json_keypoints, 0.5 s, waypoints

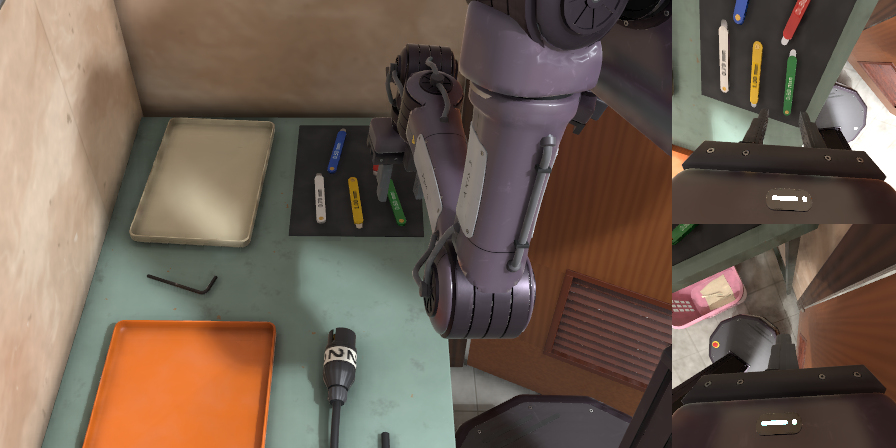R 344 -85 63, 20 19 -96, 70 -71 0, 0. L 362 162 57, 4 12 -99, -29 -95 -12, 44. Base. Camera -348 613 895, 61 -30 -73, -46 -89 -3
{"right": {"points": [320.6, -108.4, 178.0, 337.4, -78.2, 62.6, 351.4, -92.5, 62.7]}, "left": {"points": [357.5, 147.6, 176.1, 352.8, 131.2, 53.1, 371.3, 191.8, 60.9]}, "base": [0.0, 0.0, 0.000]}

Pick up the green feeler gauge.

{"right": {"points": [320.9, -108.5, 177.7, 337.5, -78.1, 62.3, 351.8, -92.7, 62.3]}, "left": {"points": [357.9, 148.7, 132.1, 355.5, 139.9, 10.1, 369.3, 185.4, 16.0]}, "base": [0.1, 0.0, -0.001]}
